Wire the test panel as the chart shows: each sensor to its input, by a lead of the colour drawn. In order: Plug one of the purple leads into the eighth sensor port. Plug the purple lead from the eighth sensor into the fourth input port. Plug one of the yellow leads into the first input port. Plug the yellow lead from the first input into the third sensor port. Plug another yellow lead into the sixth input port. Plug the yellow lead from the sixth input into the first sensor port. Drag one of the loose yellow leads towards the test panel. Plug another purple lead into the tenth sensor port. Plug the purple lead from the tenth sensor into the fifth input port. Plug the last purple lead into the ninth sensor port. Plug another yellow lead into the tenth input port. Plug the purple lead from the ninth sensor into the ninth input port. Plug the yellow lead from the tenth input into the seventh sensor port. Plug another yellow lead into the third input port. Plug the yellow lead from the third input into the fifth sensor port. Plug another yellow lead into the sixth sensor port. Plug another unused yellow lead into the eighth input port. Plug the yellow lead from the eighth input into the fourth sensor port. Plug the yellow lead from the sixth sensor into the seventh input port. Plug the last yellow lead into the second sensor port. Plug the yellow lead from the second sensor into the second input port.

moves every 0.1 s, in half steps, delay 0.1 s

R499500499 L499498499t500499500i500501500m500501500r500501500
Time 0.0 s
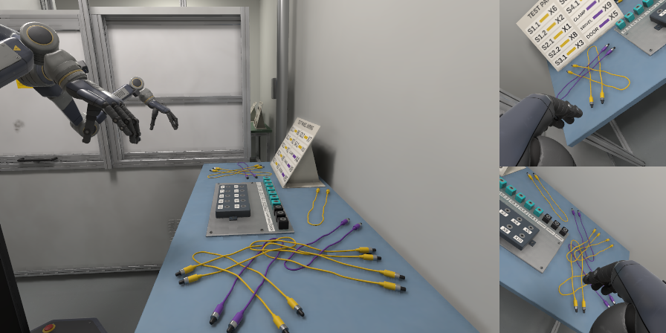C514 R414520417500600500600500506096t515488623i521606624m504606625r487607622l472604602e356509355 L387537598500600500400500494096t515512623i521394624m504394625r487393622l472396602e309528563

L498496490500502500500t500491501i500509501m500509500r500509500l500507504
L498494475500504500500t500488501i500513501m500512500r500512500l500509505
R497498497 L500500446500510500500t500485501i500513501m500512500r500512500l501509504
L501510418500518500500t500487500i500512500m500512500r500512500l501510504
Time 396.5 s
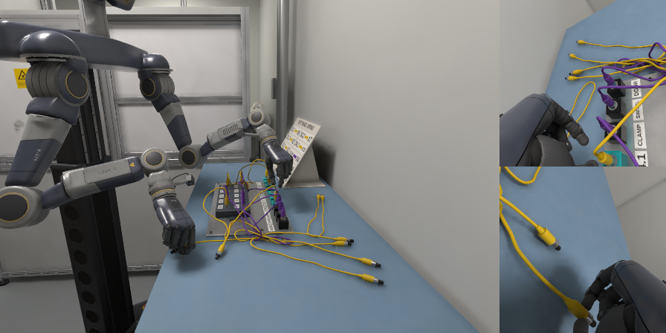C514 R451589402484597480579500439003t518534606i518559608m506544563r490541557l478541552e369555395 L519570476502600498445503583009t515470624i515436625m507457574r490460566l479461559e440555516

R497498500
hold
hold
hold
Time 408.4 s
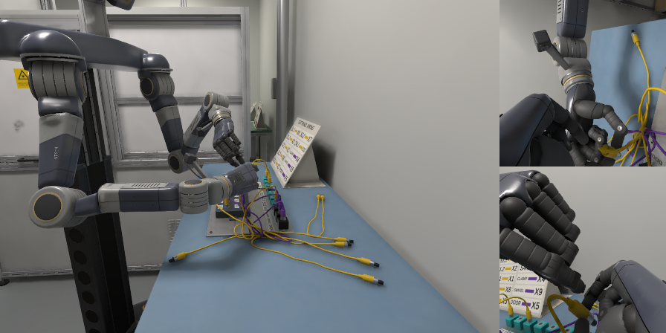C514 R493559453512546588585449515001t517535605i518558608m506545562r490543556l478541551e389556397 L488546452561577479533500594012t515472624i515434625m507456574r490460566l479461559e428560520

Rt503512494 L503526500
L503520500
L501514501
L499508501
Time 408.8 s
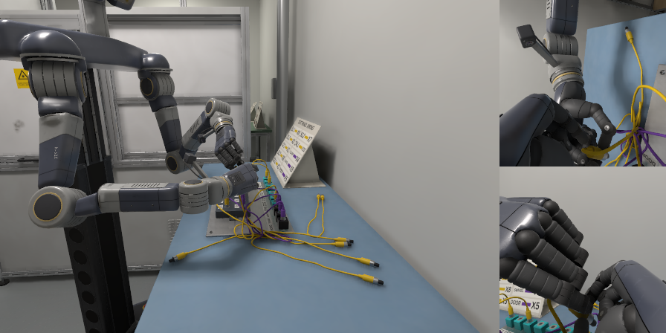C514 R493559453512546588585449515001t518535605i518558608m506545562r490543556l478541551e389556397 L489552451561576479533500594012t515472624i515434625m507456574r490460566l479461559e425561521

hold
L499500501
hold
hold
hold
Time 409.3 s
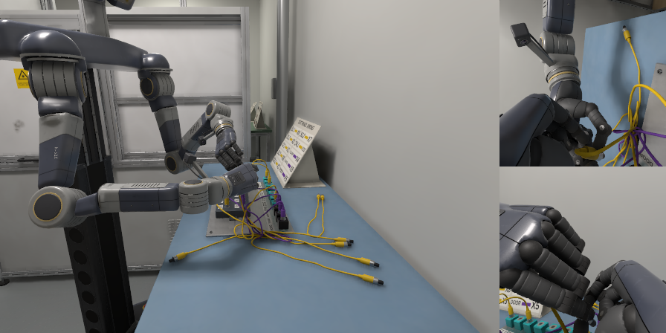C514 R493559453512546588585449515001t518535606i518558608m506545562r490543556l478541551e389556397 L490553451561576479533500594012t515472624i515434625m507456574r490460566l479461559e425561522

hold
hold
hold
hold
L499498501500502503500t500499500i500502500
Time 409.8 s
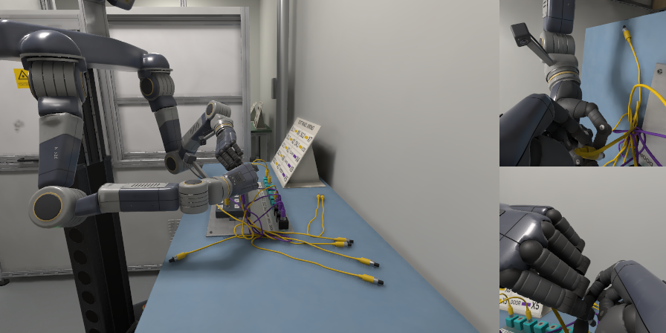C514 R493559453512546588585449515001t518535606i518558608m506545562r490543556l478541551e389556397 L490553451561576479533500594012t515472624i515434625m507456574r490460566l479461559e425561522

L499496501499502504500t500496500i500505500
hold
Lt500496500i500505500
Lt500497500i501505500
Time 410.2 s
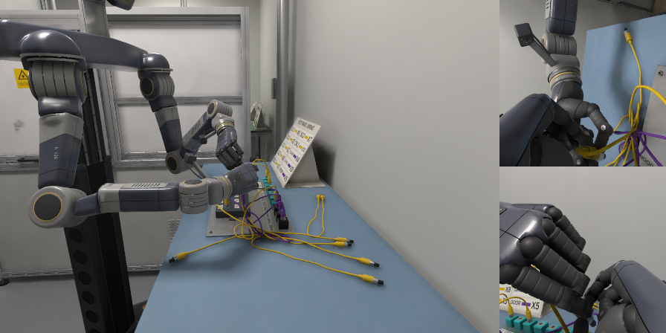C514 R493559453512546588585449515001t518535606i518558608m506545562r490543556l478541551e389556397 L490553451559577478534501594007t515469624i515438625m507456574r490460566l479461559e426561521

Lt500497500i501505500
Lt500497500i500501500
L499500501t501493498i501509497m500500499r500500499
Lt502483494i503518492m500500497r500500497l500499498
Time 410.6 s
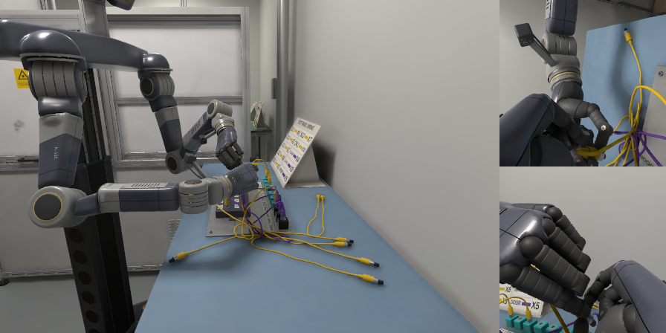C514 R493559453512546588585449515001t518535606i518558608m506545562r490543556l478541551e389556397 L490553451559577478534501594004t515467624i516441626m507456574r490460566l479461559e426561521

Lt503476490i505525488l501500497
Lm500500497r500500497l501499497
Lm500500497r500500497l501499498
Lm500500497r500500497l500500498
